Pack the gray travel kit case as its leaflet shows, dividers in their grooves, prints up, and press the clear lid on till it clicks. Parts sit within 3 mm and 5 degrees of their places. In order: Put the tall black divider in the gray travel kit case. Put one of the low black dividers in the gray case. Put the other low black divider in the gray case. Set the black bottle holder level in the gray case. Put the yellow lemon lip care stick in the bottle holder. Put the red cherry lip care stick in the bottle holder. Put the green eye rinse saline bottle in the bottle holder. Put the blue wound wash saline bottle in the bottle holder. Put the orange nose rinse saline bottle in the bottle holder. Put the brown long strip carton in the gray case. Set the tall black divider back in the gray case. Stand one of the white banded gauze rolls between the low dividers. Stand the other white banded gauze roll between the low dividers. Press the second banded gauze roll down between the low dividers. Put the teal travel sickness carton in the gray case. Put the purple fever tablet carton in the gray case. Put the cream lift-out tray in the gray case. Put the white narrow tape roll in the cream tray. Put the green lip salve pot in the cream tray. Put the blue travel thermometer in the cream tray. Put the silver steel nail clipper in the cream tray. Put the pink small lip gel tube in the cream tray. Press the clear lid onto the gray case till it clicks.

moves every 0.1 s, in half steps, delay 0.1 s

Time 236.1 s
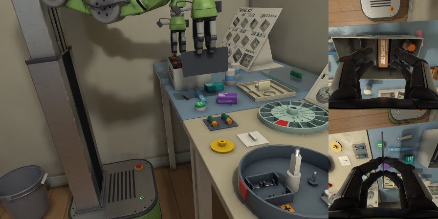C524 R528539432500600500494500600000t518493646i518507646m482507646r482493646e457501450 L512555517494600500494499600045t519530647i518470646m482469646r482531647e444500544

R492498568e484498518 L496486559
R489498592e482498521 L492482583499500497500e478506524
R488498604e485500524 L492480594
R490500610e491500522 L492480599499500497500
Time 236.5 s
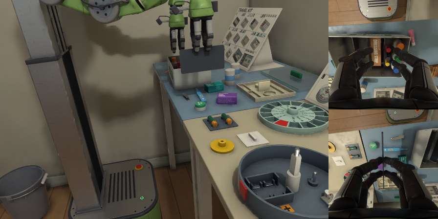C524 R527539444500600500494500600000t518493646i518507646m482507646r482493646e454501453 L512552527495600500494500600045t519530647i518470646m482469646r482531647e441500548

R491498608e496500521 L493476597
R490500605e500502522 L493478597501500498500
R490500605e505498522 L494478596
R489498607e510498525 L494478596504500498500
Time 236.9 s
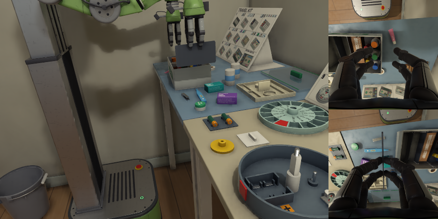C524 R525539468500600499494501600000t518493646i518507646m482507646r482493646e453501458 L510548549497600499494501600045t519530647i518470646m482469646r482531647e437500552

R491498608e513496527 L493478597
R489500607e517494530 L492480599502500497500
R491498608e519492533 L493478597
R491498608e523492538 L493480590501500498500
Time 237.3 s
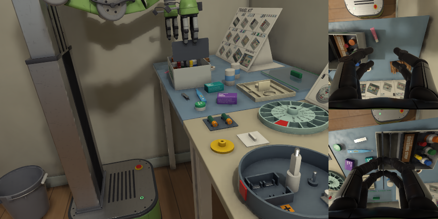C524 R523539491500600499494501600000t518493646i518507646m482507646r482493646e455500463 L509543570498600499495501600045t519530647i518470646m482469646r482531647e436499556

R490498605e525496542 L493482578
R491504601e523500543 L495486556
R490510593 L497490534
R493514567 L498492515501500498500
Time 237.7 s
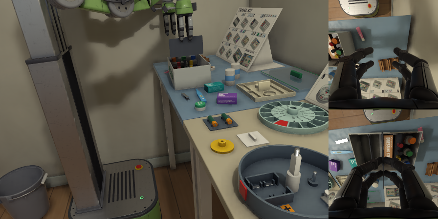C524 R521540514500600499494501600000t518493646i518507646m482507646r482493646e460498472 L508540587499600499495501600045t519530647i518470646m482469646r482531647e439499560

R495514542 L498496503
R498508518
R499502502
hold
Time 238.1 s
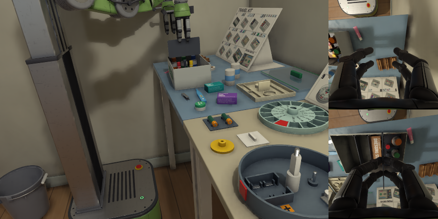C524 R520543525500600499494501600000t518493646i518507646m482507646r482493646e463500478 L508539589500600499495501600045t519530647i518470646m482469646r482531647e440498560

hold
hold
hold
hold
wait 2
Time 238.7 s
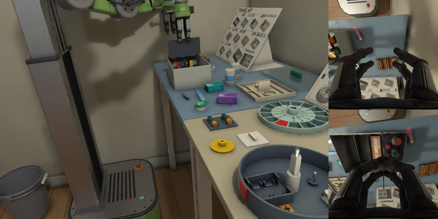C524 R520543525500600500494500600000t518493646i518507646m482507646r482493646e463500478 L508539589500600499495501600045t519530647i518470646m482469646r482531647e440498560

R499498494 L499498494
hold
L498498496
hold
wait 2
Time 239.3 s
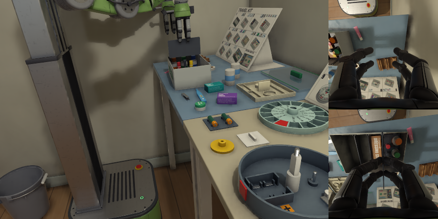C524 R520543525500600500494500600000t518493646i518507646m482507646r482493646e463500477 L508539588500600499495501600045t519530647i518470646m482469646r482531647e439498560

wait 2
R499510497
R499520497
R499524497
R499524497
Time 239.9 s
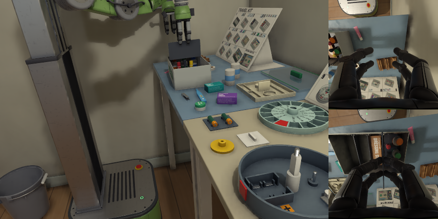C524 R520546525500600500494500600000t518493646i518507646m482507646r482493646e462501477 L508539588500600499495501600045t519530647i518470646m482469646r482531647e439498560

R499530497502498501500
R498536496
R497544498
R498548499
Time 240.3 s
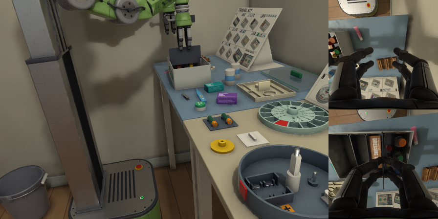C524 R520553524499600500493500600000t518493646i518507646m482507646r482493646e462505477 L508539588500600499495501600045t519530647i518470646m482469646r482531647e439498560

R498548499501500498500
R499548497
R497540498
R497530498
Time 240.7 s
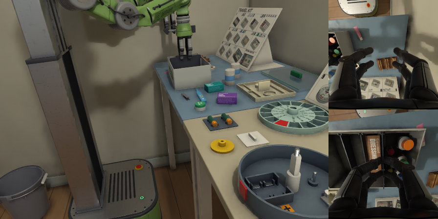C524 R520563524499600500493500600000t518493646i518507646m482507646r482493646e461510476 L508539588500600499495501600045t519530647i518470646m482469646r482531647e439498560

R498516499
hold
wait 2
Rt500507497i500489495m500490496r500509496
Rt499500500i500499500m500499500r500501500
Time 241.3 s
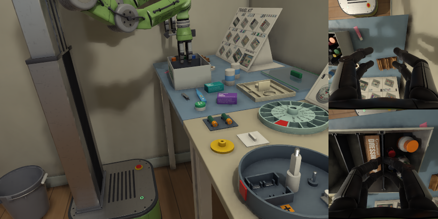C524 R520567525499600501493499600000t518493647i518507646m482507647r482493646e461512476 L508539588500600499495501600045t519530647i518470646m482469646r482531647e439498560

Rt500499500i500501500m500501500r500499500
Rt500499500i500501500m500502500r500499500
Rt500498499i500502499m500502499r500498499
Rt500497499i500502499m500502499r500498499
Rt500494500i500506500m500505500r500494500
Rt500496500i500505500r500495500
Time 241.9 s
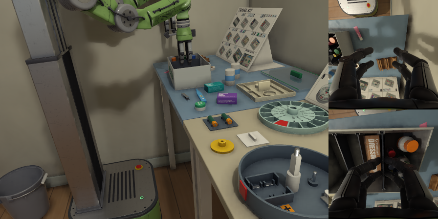C524 R520567524499600501493499600005t518489646i518510646m482510646r482490646e461512476 L508539588500600499495501600045t519530647i518470646m482469646r482531647e439498560

Rr500497500
Rm500502500r500499501
hold
hold
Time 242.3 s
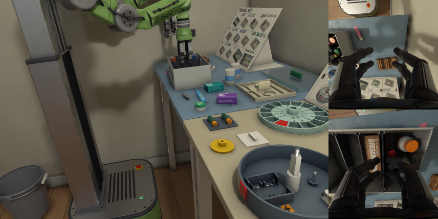C524 R520567524499600501493499600012t518486646i518514646m482514646r482485647e461512476 L508539588500600499495501600045t519530647i518470646m482469646r482531647e439498560

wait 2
R498492499
R498482499
R498468496
R498454496
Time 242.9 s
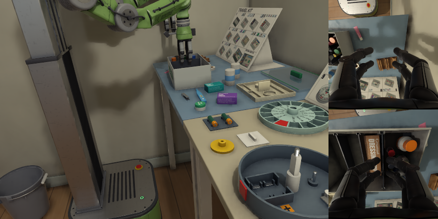C524 R520565525499600501493499600012t518486646i518514646m482514646r482485647e461511476 L508539588500600499495501600045t519530647i518470646m482469646r482531647e439498560

R498452499
R498462499
R498476499
hold
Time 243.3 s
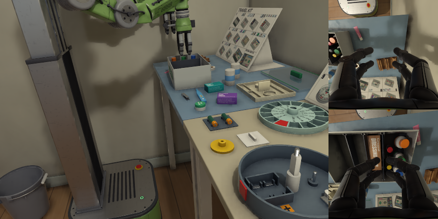C524 R520556524500600501493499600012t518486646i518514646m482514646r482486647e461508476 L508539588500600499495501600045t519530647i518470646m482469646r482531647e439498560

R498496499
hold
hold
hold
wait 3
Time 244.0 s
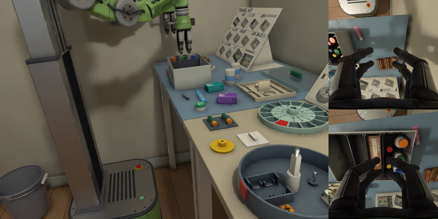C524 R520555524499600501493499600012t518486646i518514646m482514646r482485647e462507476 L508539588500600499495501600045t519530647i518470646m482469646r482531647e439498560

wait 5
R497498486500484493500t500494500i500506500m500506500r500494499
R497498472502466485500t500488500i500511500m500511500r500489499
R497500456506454480500t500484500i500516500m500516500r500484500
R499500442507448478500t500485500i500515500m500515500r500484500
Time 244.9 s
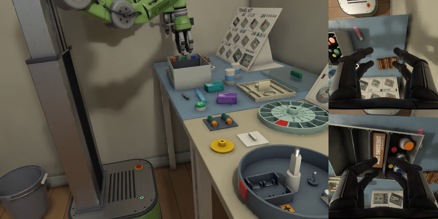C524 R520555521506600503477499597028t518478646i518521646m482521646r482479646e458509474 L508539589500600499495501600045t519530647i518470646m482469646r482531647e439498560

R500500429508446479500
R504500422513446480500
R505500413515446481500r500498500
R503502405513446483500i500501500m500501500
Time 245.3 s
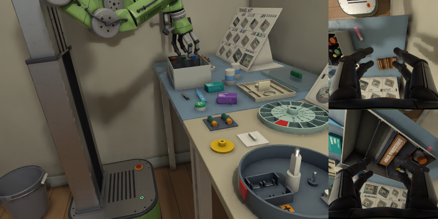C524 R522555506518597516439498580052t518466646i518534646m482534647r482466646e446513461 L508539588500600499495501600045t519530647i518470646m482469646r482531647e440498560

R498500402515446484500
R494500401517446485500
R490502401519448486500
R488504403519448488500
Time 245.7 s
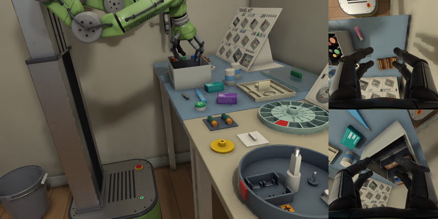C524 R521555485519591537413498549052t518465646i518534646m482534647r482465646e435514455 L508539588500600499495501600045t519530647i518470646m482469646r482531647e440498560

R489508410520446491500
R491514421520444494500
R495522437519448496500
R500524452518452497500
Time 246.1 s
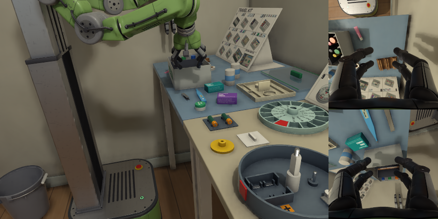C524 R519557467506583556401499511053t518465646i518534646m482534647r482465646e440515454 L508539588500600499495501600045t519530647i518470646m482469646r482531647e440498560

R499520471514464500500
R499512483509476501500
R497504493503488499500
hold
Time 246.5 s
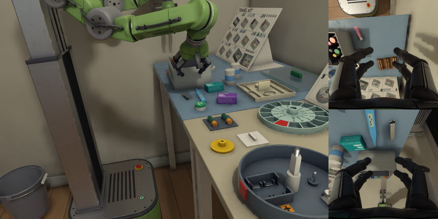C524 R519561461491576564401500487053t518465646i518534646m482534647r482465646e452512449 L508539588500600499495501600045t519530647i518470646m482469646r482531647e439498560

hold
R498500499
hold
B506501500
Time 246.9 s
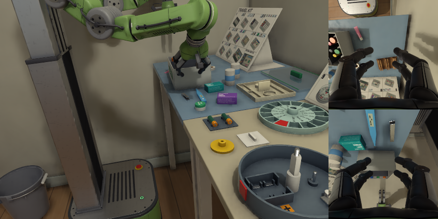C524 R519561462491577564401500486053t518465646i518534646m482534647r482465646e452512449 L508539588500600499495501600045t519530647i518470646m482469646r482531647e439498560

B516503500
B528506500
B538508500
B545509500
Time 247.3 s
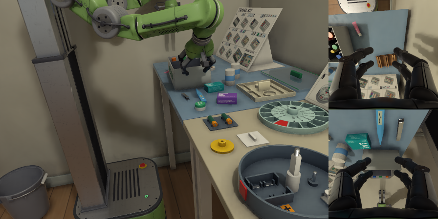C524 R526560464492577564401501487053t518465646i518534646m482534647r482465646e458512451 L514538590501600500495500600045t519530647i518470646m482469646r482531647e446498562

B550510500
B551510500
B549510500
B544509500
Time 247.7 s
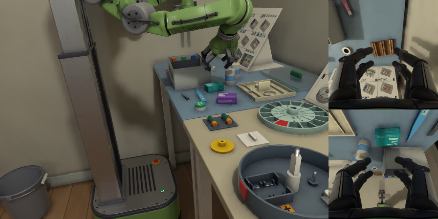C524 R548561472491577564401500486053t518465646i518534646m482534647r482465646e478512458 L537539598500600499495501600045t519530647i518470646m482469646r482531647e466498569

B537507500
B528505500
B517504500
hold
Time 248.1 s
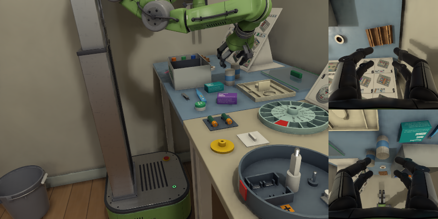C524 R562561477491577563401500486053t518465646i518534646m482534647r482465646e494512463 L551539603500600499495501600045t519530647i518470646m482469646r482531647e481498575

hold
hold
hold
hold
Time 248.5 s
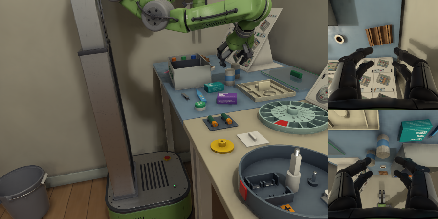C524 R561560476492577564401501486053t518465646i518534646m482534647r482465646e495512464 L550539603500600499495501600045t519530647i518470646m482469646r482531647e483498575

hold
hold
hold
hold
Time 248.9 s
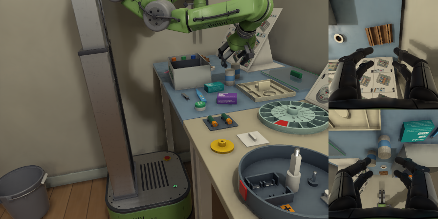C524 R563561477491577564401500486053t518465646i518534646m482534647r482465646e496512464 L552539603500600499495501600045t519530647i518470646m482469646r482531647e483498575

hold
hold
L500500500
hold
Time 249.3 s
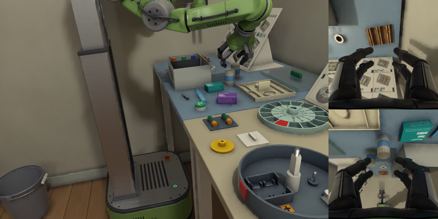C524 R562561477492577564401500487053t518465646i518534646m482534647r482465646e495512464 L551539603500600499495501600045t519530647i518470646m482469646r482531647e483498575

hold
hold
hold
hold
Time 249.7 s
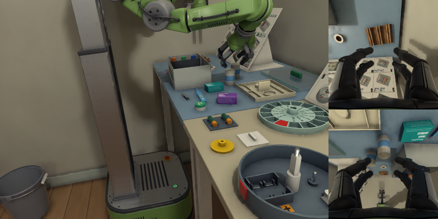C524 R562561477491577564401500486053t518465646i518534646m482534647r482465646e495512464 L551539603500600499495501600045t519530647i518470646m482469646r482531647e483498575

hold
R499500502
hold
hold
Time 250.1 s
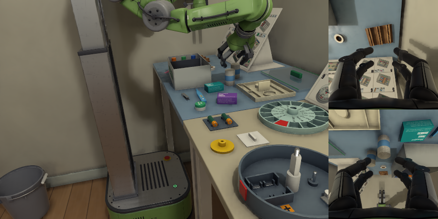C524 R562561477491577564401500486053t518465646i518534646m482534647r482465646e495512464 L551539603500600499495501600045t519530647i518470646m482469646r482531647e483498575

hold
R496520500
R494544498
R493552500
R496548500
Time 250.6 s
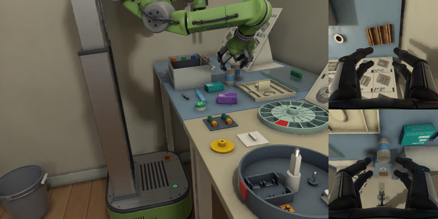C524 R562566477491577564401500486053t518465646i518534646m482534647r482465646e495514464 L551539603500600499495501600045t519530647i518470646m482469646r482531647e483498575

R497538501
R497528501e500518500 Le502498501
R497514501500500500500
hold
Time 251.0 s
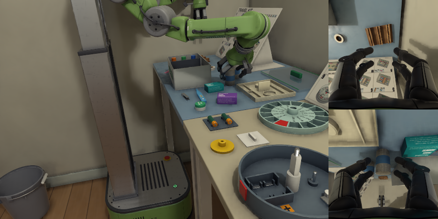C524 R562575477491577564401500486053t518465646i518534646m482534647r482465646e495517464 L551539603500600499495501600045t519530647i518470646m482469646r482531647e483498575

R498498499
hold
Rt500502500i500498500m500497500r500502500
Rt500508500i500492500m500492500r500508500
Rt500503500i500499500m500498500r500501500
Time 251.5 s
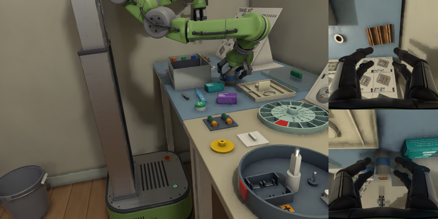C524 R562575477491576564401500486052t518466646i518534646m482534647r482466646e495518464 L551539603500600499495501600045t519530647i518470646m482469646r482531647e483498575

Rt500505499i500493499m500493499r500507499
Rt500502500i500498500m500498500r500502500
Rt500504500i500496500m500495500r500504500
Rt500504501i500496501m500496501r500504501
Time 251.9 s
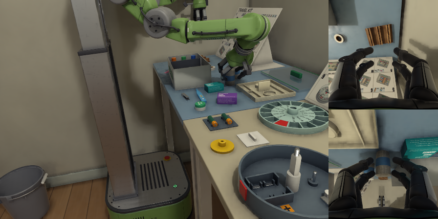C524 R562575477491577564401500486040t518472646i518528646m482527646r482472646e495518464 L551539603500600499495501600045t519530647i518470646m482469646r482531647e483498575

Rt500504500m500496500
Rt500501500i500499500m500498500r500501500
Rt500504499i500494498m500492498r500507498
R497500501t500508498i500488496m500486496r500514496
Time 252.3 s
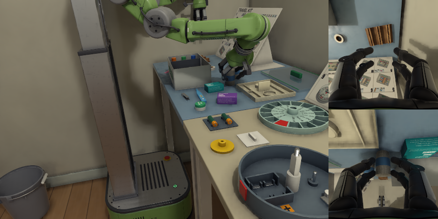C524 R562575477491576564401500486032t518476646i518525647m482525647r482473647e495518464 L551539603500600499495501600045t519530647i518470646m482469646r482531647e483498575

Rt500509497i500486495m500483494r500517495
Rr500516495
Rt500494502i500508503m500499500r500503500
Rr500504500
